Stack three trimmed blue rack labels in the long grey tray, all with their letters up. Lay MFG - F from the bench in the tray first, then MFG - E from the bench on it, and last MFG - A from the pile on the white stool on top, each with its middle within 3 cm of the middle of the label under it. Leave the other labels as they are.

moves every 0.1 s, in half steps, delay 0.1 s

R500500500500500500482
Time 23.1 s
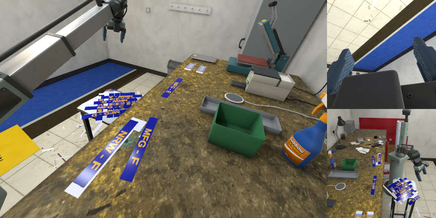C536 R426556497469589533413488452094e435514457

R503498491501500494500
R509496477503498486500
R519492452506494472500
R528488426506492458500
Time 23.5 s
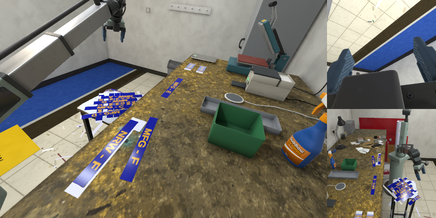C536 R428555492478591535414498450085e432513451

R538478401505490446500
R545472387504490440500
R550474376502488437500
R548486373497486440500
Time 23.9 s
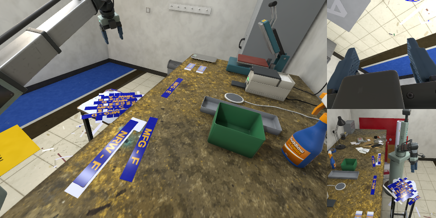C536 R438550469514592538425534444076e421509427

R548498373491488446500
R548504373486488449500
R549508374485488455500
R547512376482490462500
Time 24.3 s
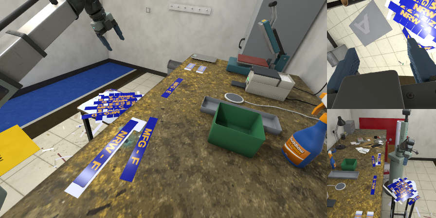C536 R448550442543584533448553434076e414515403

R547516376478492467500
R544520378479492471500
R546526377479492478500
R544530380477492484500
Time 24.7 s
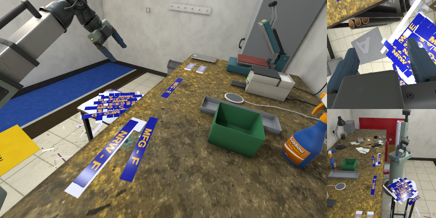C536 R457554415558578525464552423076e413523383

R546532377475492488500
R544536378476492492500
R545538382477494494500
R545540379477496494500
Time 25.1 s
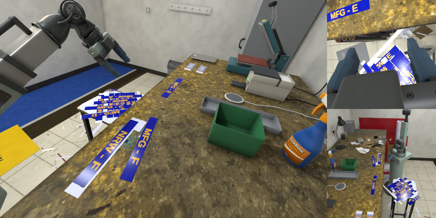C536 R467562389562577515472540413076e418531364

R544540380478496495500
R544542380477496498500
R544544380477496498500
R543544383477498498500
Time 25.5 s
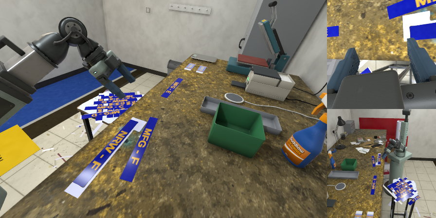C536 R477571364564577505476525406076e424540346

R543546383476500499500
R544548385477500501500
R543546390478498503500
R536542402481498503500
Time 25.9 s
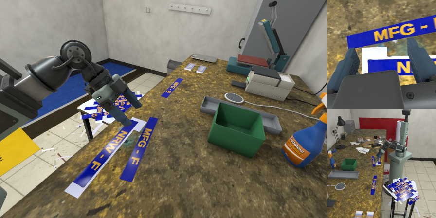C536 R486581339564577493478509403076e431549331

R528532422484500501500
R520522446488502500500
R514514470
R505506489498500501500
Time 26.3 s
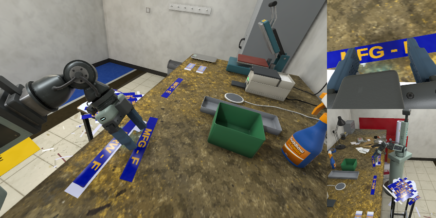C536 R490586326563576486477501403076e434553323

hold
hold
R506512498499506503500
R511524495502512506500
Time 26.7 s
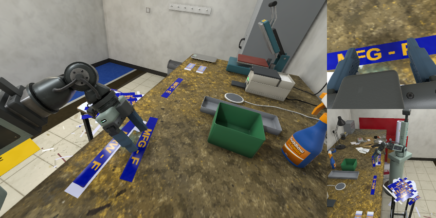C536 R491588326562577485476500403076e435554323

R511532495503512508500
R508532495502510506500
R505528497
R502524499
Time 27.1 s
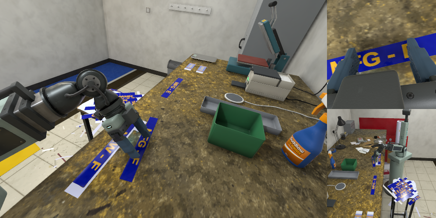C536 R493594325557580481469500405076e439558324

hold
R498508501
hold
hold
R515506497499490498500
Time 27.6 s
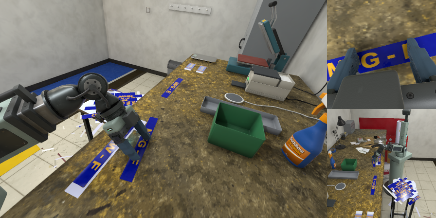C536 R493595325558579481469500405076e439559324

R536506496499480496500
R559506495499468496500
R573506498499460496500
R582506501499454496500
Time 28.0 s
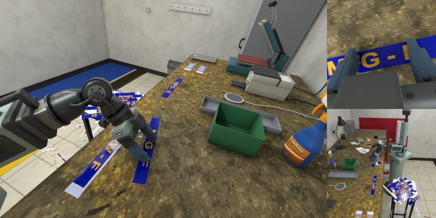C536 R503595324563577494490500400076e446559318

R581506507501454497500
R584508514502454499500
R583508520500454500500
R579508529500454500500
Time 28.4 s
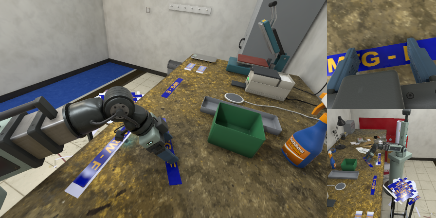C536 R520595326563577515524500403076e462559311

R566508538500458500500
R530506560500472500500
R492506579500486500500
R471508586
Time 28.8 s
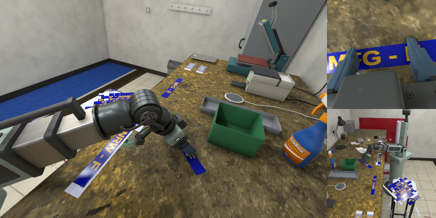C536 R527595338558576528543500410076e471558315

R462508585
R461506586
R460506588
R459506587
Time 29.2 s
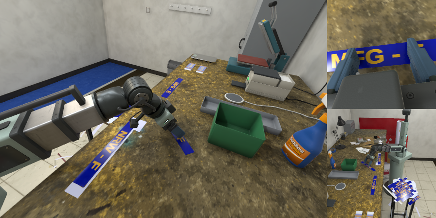C536 R519595356558576528544500410076e464558329

R459506587
R461506586
R460506588
R460506588
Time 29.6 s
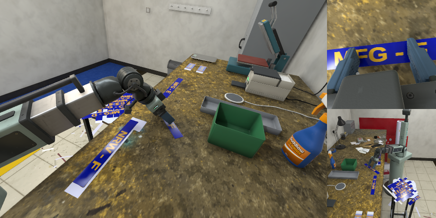C536 R511595373558576528544500410076e457559344

R459506587
R462506585
R462506585
R462506585
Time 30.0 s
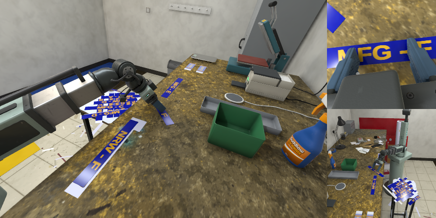C536 R503595391558576528544500410076e451558360

R461506583
R470506567
R480504546
R487488528
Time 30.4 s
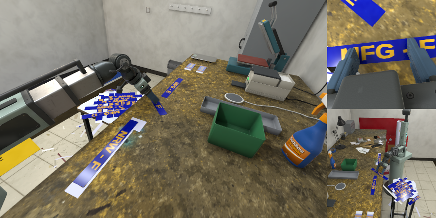C536 R496595405558576528544500410076e446558372

R496470512500494500474
R496464512500474500500
R492472520500452500500
R486484526500440500500
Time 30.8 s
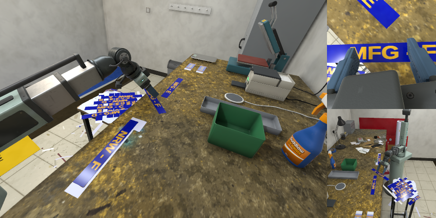C536 R495589409552577538559500420076e448553370

R484492527500436500500
R484496527501434502500
R486496526501432502500
R483496525502434499500
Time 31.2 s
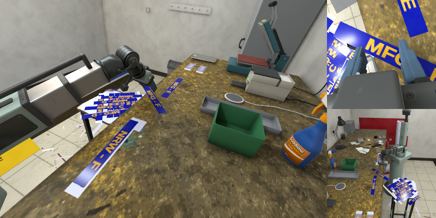C536 R491588414527577558590500457050e457551366

R482498524502434499500
R482498524500432500500
R485498524500434500500
R484498523500436500500
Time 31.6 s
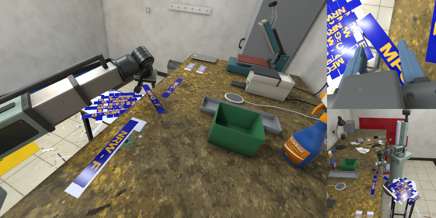C536 R487587420497576564600500504050e470551368

R486498519500442500500
R488496515500454500500
R492498510500468500500
R495500503500484500500
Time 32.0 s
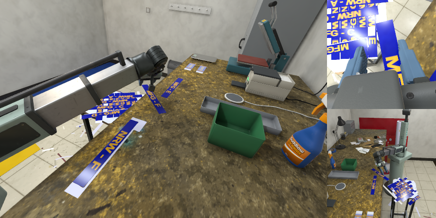C536 R485586423476576560592500538050e480550374

hold
R500500500
hold
R499500503
R498506516
R496512531
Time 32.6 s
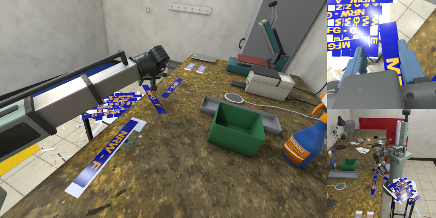C536 R485587423474576559592500540050e480550376

R494520549498502501500
R492526558
R493528548500502500500
R495526529
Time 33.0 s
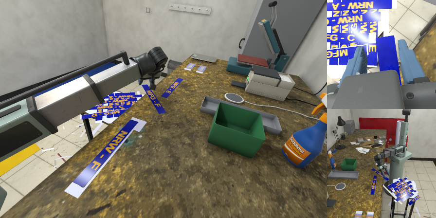C536 R483591434474577559592500539050e479554385

R497526514
R499524506500500500480
R500514500
hold
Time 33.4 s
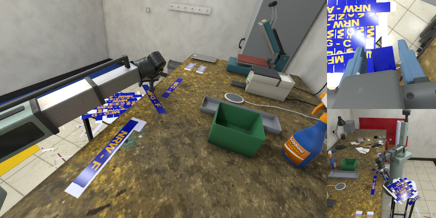C536 R483597437475577559592500539050e479558387

hold
R499500498
hold
hold
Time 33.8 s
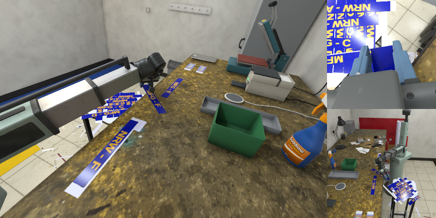C536 R483597436475577559592500539034e479558387

hold
R500500500500500500495
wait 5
R500482500
R503462498500502500500
R516440492500512500500
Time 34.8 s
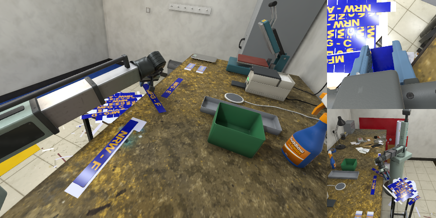C536 R483593436475577559592500538034e479555386

R535432484500526500500
R567438470500546500500
R592456458500564500500
R606464450500574500500
